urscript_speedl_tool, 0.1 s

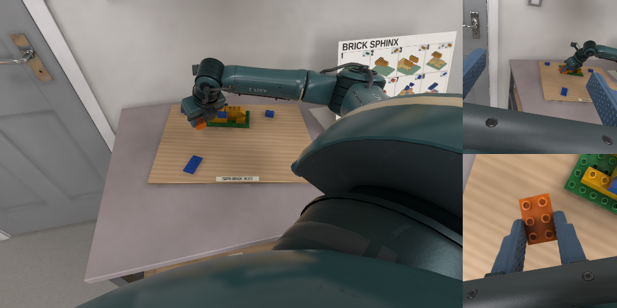R -100 415 536, -26 89 38, 82 0 57, 30. L -369 58 -44, 10 7 99, 99 5 -10, 110. Base. Head -44 47. Camera 493, 0 73 69, 100 0 0

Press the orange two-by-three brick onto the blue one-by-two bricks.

speedl(in_tool([0.041, 0.098, -0.016, 0.33, 0.00, -0.65]), a=5) # right
rq_move(205) # right
speedl(in_tool([0.000, 0.000, 0.000, 0.00, 0.00, 0.00]), a=5) # left
rq_move(0) # left
set_base([0.000, 0.000, 0.00])
set_head([0.00, 0.00])
